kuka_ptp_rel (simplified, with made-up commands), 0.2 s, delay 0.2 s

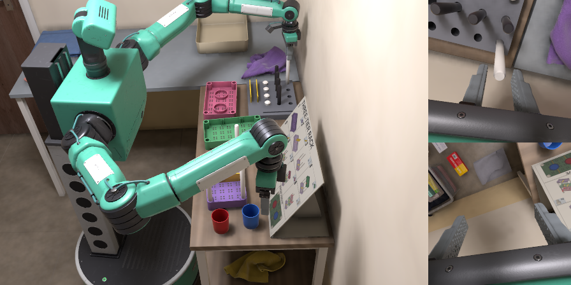R joints 114 52 -96 80 -78 105 -147, 636 -395 339, -1 0 -100, 6 100 0, 88. L joints 109 56 -117 64 104 -85 16, 671 561 180, 0 0 -100, -20 98 0, 32. Torso joints 567. Base. Camera 677 -1195 1269, -15 72 -67, 99 15 -7

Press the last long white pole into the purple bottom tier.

L: PTP_REL {A1 -0.60, A2 0.02, A3 0.11, A4 -0.01, A5 -0.10, A6 0.50, A7 0.00}
